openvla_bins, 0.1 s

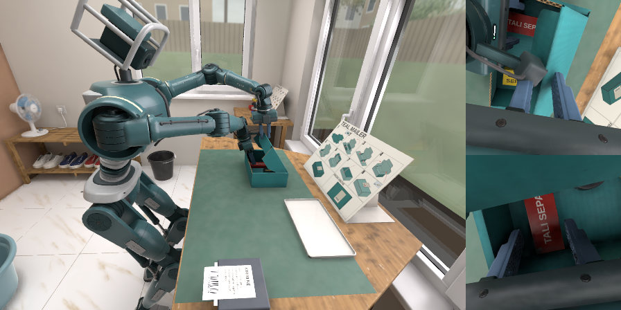R 104 23 1099, 35 83 43, 7 43 -90, 53. L 155 -91 1009, 11 88 46, 99 -13 2, 23. Base. Camera 1329, 3 -90 -44

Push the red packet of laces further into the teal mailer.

129 131 129 128 128 128 123 128 128 128 128 128 128 51 128 128 128
